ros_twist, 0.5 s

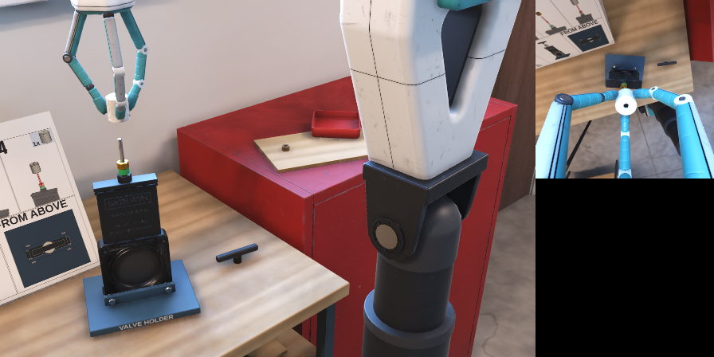R 434 163 353, 0 0 -100, -78 -63 0, 27, tips 0 -18 199, 18 11 199, -17 10 199. Camera -363 601 691, 65 -60 -46, -69 -73 -1

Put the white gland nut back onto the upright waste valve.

twist: {linear: {x: -0.002, y: -0.001, z: -0.001}, angular: {x: 0.00, y: 0.00, z: 0.00}}
gripper: {position: 0.011}
thumb: {thumb_x: 0.000, thumb_y: 0.000, thumb_z: 0.000}
index: {index_x: 0.000, index_y: 0.000, index_z: 0.000}
middle: {middle_x: 0.000, middle_y: 0.000, middle_z: 0.000}
